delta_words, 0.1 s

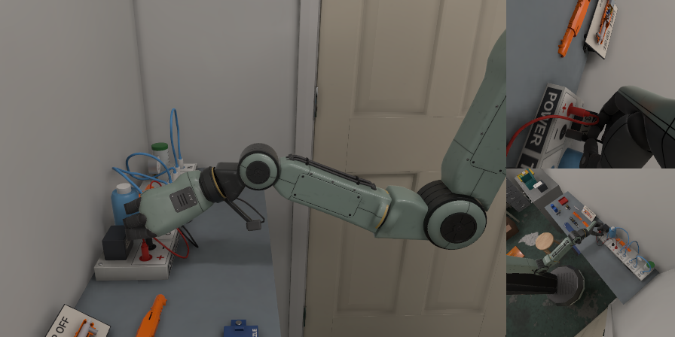R -215 392 687, -65 51 56, -65 0 -76, 0, tips 23 47 129, 25 64 131, 8 52 89, -14 48 79. Base. Camera 467, 0 37 93, 100 0 0

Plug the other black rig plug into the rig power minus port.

R down 1t501510494i502489494m500500496r500500496 B500500500
